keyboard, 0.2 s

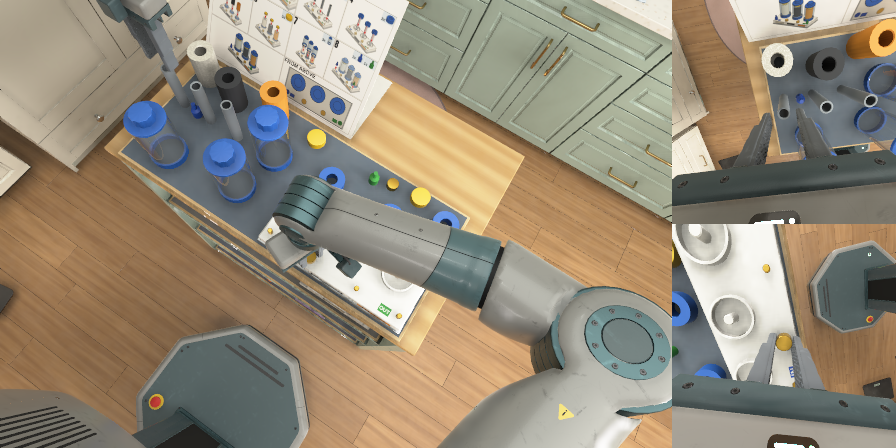R -13 719 165, 0 100 0, -81 0 -58, 25. L -305 624 532, 0 100 0, 83 0 -55, 40. Base. Camera 785, 5 95 30, 100 -5 0

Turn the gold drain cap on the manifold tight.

R> e1 x25
